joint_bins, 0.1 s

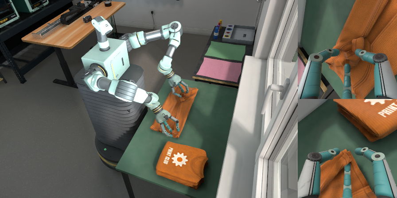R joints 112 23 -145 121 -163 80 75, 558 -220 40, 66 -23 -71, -72 -44 -53, 44, tips 0 -30 147, 26 15 147, -25 15 147. L joints 106 28 -125 127 -156 80 -31, 509 122 50, 57 -2 -82, -43 -85 -28, 46, tips 0 31 147, 27 -16 146, -26 -15 147. Torso joints 248. Base. Camera 842 -1000 1094, -35 64 -68, 91 40 -9

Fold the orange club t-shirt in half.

129 130 130 129 129 130 125 81 128 128 128 128 128 128 128 128 128 130 128 129 129 130 128 127 83 128 128 128 128 128 128 128 128 128 127 128 128 128
